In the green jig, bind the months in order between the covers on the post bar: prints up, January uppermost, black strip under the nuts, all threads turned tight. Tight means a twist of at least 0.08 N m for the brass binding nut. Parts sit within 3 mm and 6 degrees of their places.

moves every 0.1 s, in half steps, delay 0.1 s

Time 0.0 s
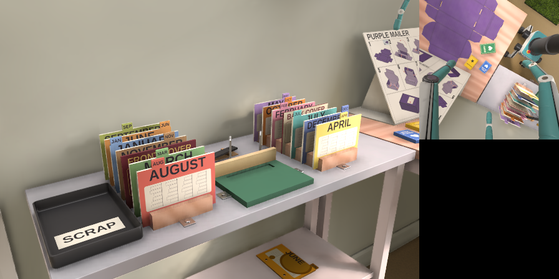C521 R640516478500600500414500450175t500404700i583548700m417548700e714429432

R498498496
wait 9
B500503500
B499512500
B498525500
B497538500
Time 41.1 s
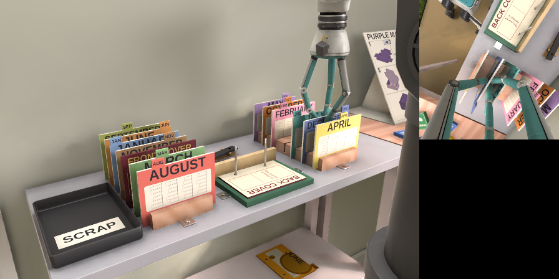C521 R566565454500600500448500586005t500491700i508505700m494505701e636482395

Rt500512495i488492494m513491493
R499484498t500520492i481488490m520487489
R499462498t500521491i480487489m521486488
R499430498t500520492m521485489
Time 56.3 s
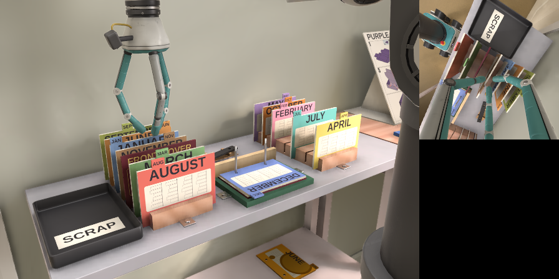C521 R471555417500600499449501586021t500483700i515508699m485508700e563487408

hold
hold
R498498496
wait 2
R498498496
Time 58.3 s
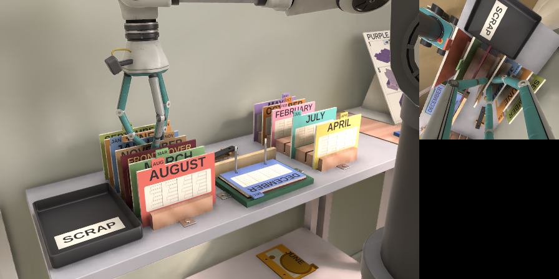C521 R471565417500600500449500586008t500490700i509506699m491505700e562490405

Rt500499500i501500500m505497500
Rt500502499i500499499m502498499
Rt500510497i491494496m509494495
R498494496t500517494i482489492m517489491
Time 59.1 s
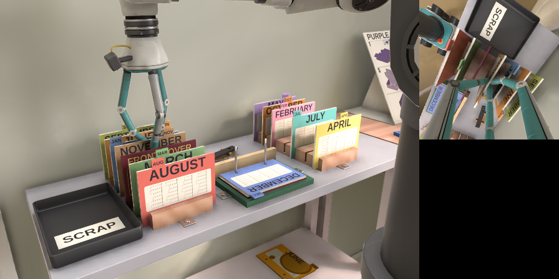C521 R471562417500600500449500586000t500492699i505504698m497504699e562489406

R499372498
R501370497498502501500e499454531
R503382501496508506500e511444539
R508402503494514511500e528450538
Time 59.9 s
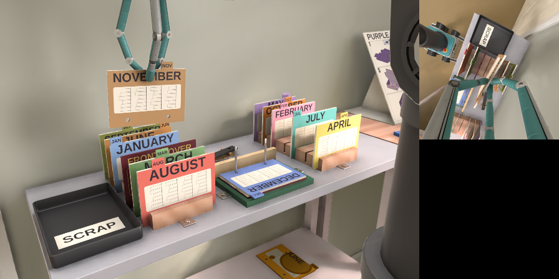C521 R472529418491600497459499591000t500493699i505504698m497504699e568476415

R523472507486538528500
R524476509487538530500
R526478508487538530500
R527480507487536530500
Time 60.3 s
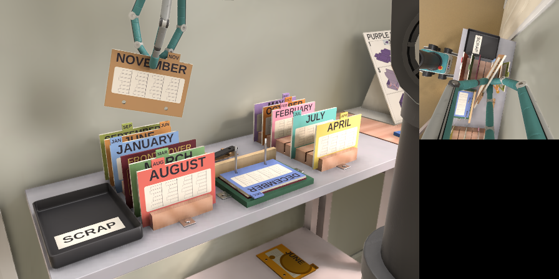C521 R475524419473596493479501598000t500493699i505504698m497504699e581480414

R529484507486536528500m520485489
R529488507486536528500
R531490506487536530500
R533492505487536530500
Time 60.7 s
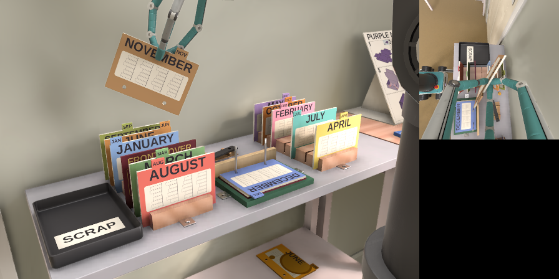C521 R478521421456590494500507600000t500492699i505504698m497504699e596485410

R536494506487536530500
R535498504487534530500
R535502504485534531500
R535504504485534531500
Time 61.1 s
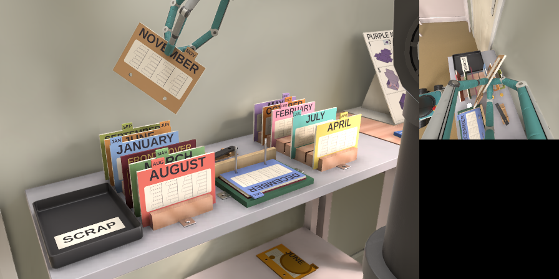C521 R483519423440580498519516597000t500492699i505504698m497504699e611490403

R537504503485536531500
R536506502485536531500i478487489m519485489
R538510501487536530500
R538512501485534531500
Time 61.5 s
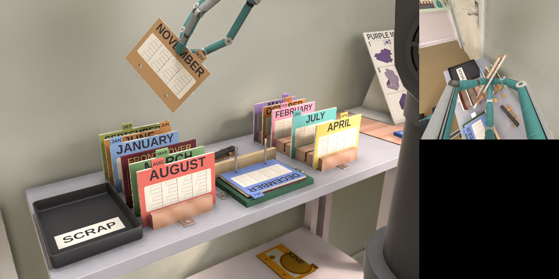C521 R489520424427568505534529589000t500493699i505504698m497504699e624495391

R539516500485534531500
R539516500486534533500
R539520498486534533500
R539522498485534531500e538532384
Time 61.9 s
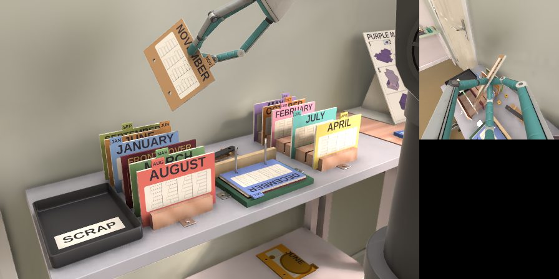C521 R494521426418555516544544578000t500493699i504504698m496504699e635500376

R538524496485536531500e527534378
R540526495485536531500i479486489m521486488e517534372
R540528495485536531500e506536366
R541530495485534531500e496532364
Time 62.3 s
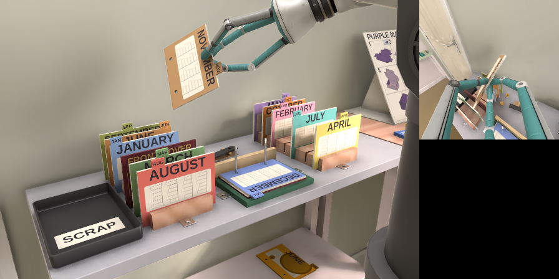C521 R501525426413541528549559564000t500493699i504504698m496504699e639506356

R541532493483534532500e488528365
R542536490483534532500e481522368
R541538488483534532500e472518370
R541540488483534532500
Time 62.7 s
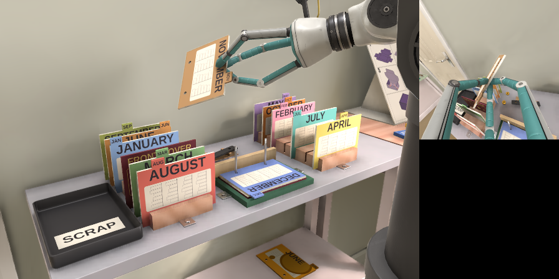C521 R508529427414529542548573549000t500493699i505504698m497504699e637511334

R540542486483534532500
R540546486483534530500
R538550483483534530500
R538552481483534530500
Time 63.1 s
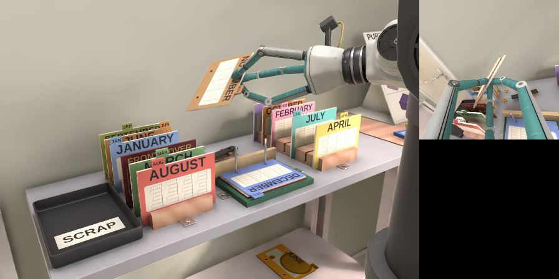C521 R515536425419518556541585532000t500493699i505504698m497504699e631513314

R539554478481534531500
R537558475481534531500
R537564470481534531500
R535568467481532531500
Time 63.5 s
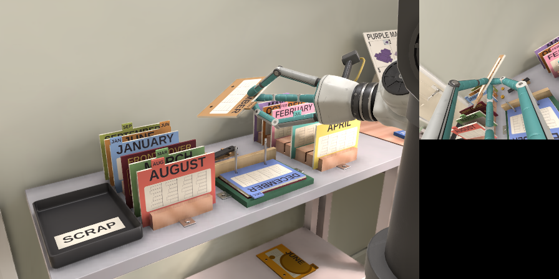C521 R523545423429511569530594515000t500493699i505504698m497504699e624512300

R534574463480532529500
R533574461480530529500
R527568462480526524500
R519556465485520520500
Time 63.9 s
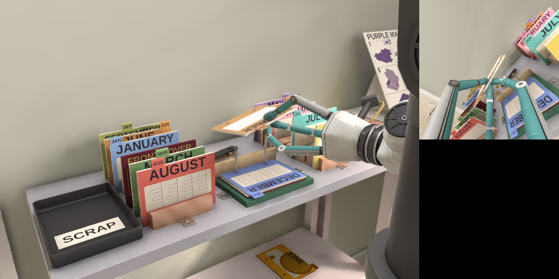C521 R529556418441508581514599500000t500493699i505504698m497504699e620511293

R510534478490512511500
R504516489
R501504497498502501500
hold
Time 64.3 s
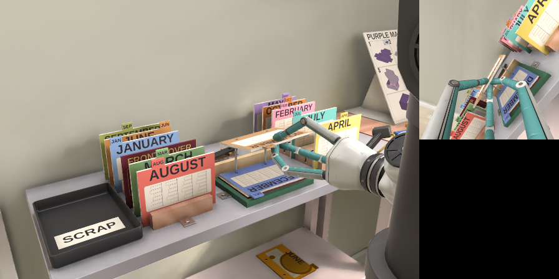C521 R533564414448509585504600493000t500493699i505504698m497504699e619510290

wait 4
R496498502
R497498503
hold
hold
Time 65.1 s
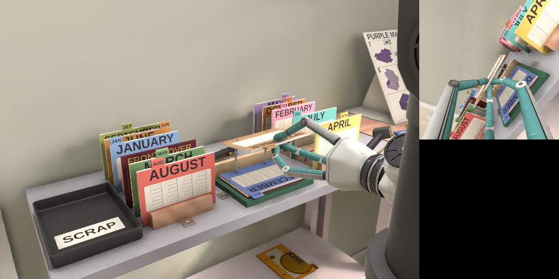C521 R533564414448509585504600492000t500493699i505504698m497504699e618510290

hold
R496506500503500503500
R495514498507500506500
R496522500510502509500
